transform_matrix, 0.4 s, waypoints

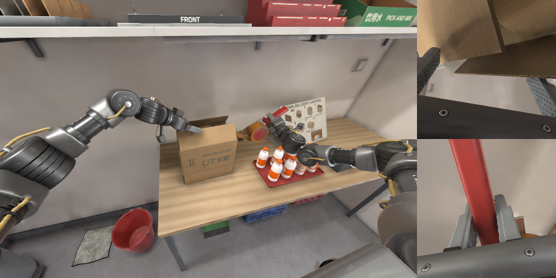R 695 -550 274, 99 -12 8, 0 -54 -84, 22. L 680 -110 312, 36 -70 -62, 89 45 0, 108. Base. Head -17 38. Camera 134 -26 659, 76 -23 -61, -30 -96 0
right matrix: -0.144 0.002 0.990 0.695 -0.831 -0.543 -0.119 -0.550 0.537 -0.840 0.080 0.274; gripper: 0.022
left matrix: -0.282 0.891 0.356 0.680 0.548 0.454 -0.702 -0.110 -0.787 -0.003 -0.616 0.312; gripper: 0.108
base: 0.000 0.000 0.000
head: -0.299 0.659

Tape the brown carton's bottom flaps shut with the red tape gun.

right matrix: -0.144 0.003 0.990 0.695 -0.835 -0.537 -0.120 -0.550 0.531 -0.843 0.080 0.275; gripper: 0.000
left matrix: -0.283 0.892 0.353 0.682 0.550 0.453 -0.702 -0.098 -0.786 -0.005 -0.618 0.274; gripper: 0.068
